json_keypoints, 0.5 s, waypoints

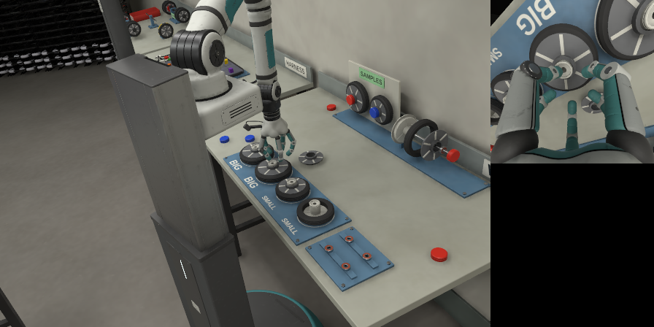R 369 129 88, 0 0 -100, 98 -19 0, 59, tips 0 -38 147, 36 -12 147, 22 30 146, -22 30 146, -36 -12 147. Base. Camera -506 -1010 957, 46 72 -53, 77 -61 -17
{"arm": {"points": [368.4, 129.7, 207.6, 329.5, 136.8, 87.5, 407.6, 122.0, 87.6], "thumb": [0.0, -38.2, 146.5], "index": [35.9, -11.9, 146.5], "middle": [22.1, 30.4, 146.1], "ring": [-22.1, 30.2, 146.3], "little": [-36.1, -11.9, 146.6]}, "base": [0.0, 0.0, 0.000]}

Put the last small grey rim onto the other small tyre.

{"arm": {"points": [488.0, 102.1, 196.7, 448.9, 109.2, 76.6, 527.4, 94.4, 76.8], "thumb": [0.0, -38.3, 146.4], "index": [35.7, -12.0, 146.6], "middle": [22.3, 30.4, 146.1], "ring": [-22.1, 30.4, 146.3], "little": [-35.7, -12.0, 146.6]}}
